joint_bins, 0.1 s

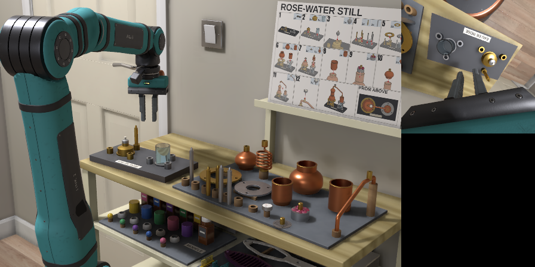R joints -35 -14 115 0 79 -13, 431 261 143, 0 1 -100, -74 68 1, 22. Camera -443 -1133 598, 58 76 -29, 80 -61 0

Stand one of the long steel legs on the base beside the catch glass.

138 124 131 129 129 124 50
